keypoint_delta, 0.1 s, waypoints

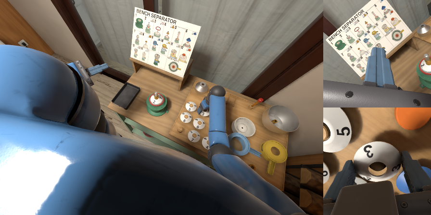R 293 794 371, 0 100 0, 95 0 31, 77. L -235 399 383, 71 21 67, 39 67 -63, 0. Base. Camera 852, 0 90 44, 100 0 0

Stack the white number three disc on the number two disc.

R489465504502500500494501496 L500500500501502496498496502 B500500500
